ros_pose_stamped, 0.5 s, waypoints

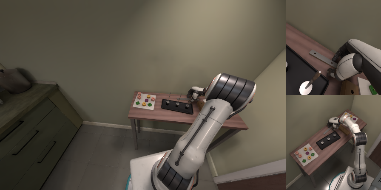R 551 -435 22, 7 13 -99, 97 -25 3, 15, tips 22 47 177, 22 105 178, 9 62 105, -14 57 94, -31 56 85. Base. Camera 22 137 683, 71 -15 -69, -21 -98 0
pose: {position: {x: 0.5511, y: -0.4346, z: 0.0221}, orientation: {x: -0.787, y: -0.612, z: -0.066, w: 0.029}}
gripper: {position: 0.0147}
thumb: {thumb_x: 0.0220, thumb_y: 0.0471, thumb_z: 0.1768}
index: {index_x: 0.0218, index_y: 0.1045, index_z: 0.1783}
middle: {middle_x: 0.0087, middle_y: 0.0618, middle_z: 0.1055}
ring: {ring_x: -0.0140, ring_y: 0.0569, ring_z: 0.0937}
little: {little_x: -0.0306, little_y: 0.0555, little_z: 0.0847}
base: {forward: 0.0000, left: 0.0000, turn_left: 0.000}

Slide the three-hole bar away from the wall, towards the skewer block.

pose: {position: {x: 0.5420, y: -0.4592, z: 0.0212}, orientation: {x: -0.761, y: -0.645, z: -0.065, w: 0.033}}
gripper: {position: 0.0076}
thumb: {thumb_x: 0.0213, thumb_y: 0.0541, thumb_z: 0.1769}
index: {index_x: 0.0214, index_y: 0.1025, index_z: 0.1779}
middle: {middle_x: 0.0085, middle_y: 0.0619, middle_z: 0.1058}
ring: {ring_x: -0.0141, ring_y: 0.0569, ring_z: 0.0939}
little: {little_x: -0.0304, little_y: 0.0556, little_z: 0.0852}
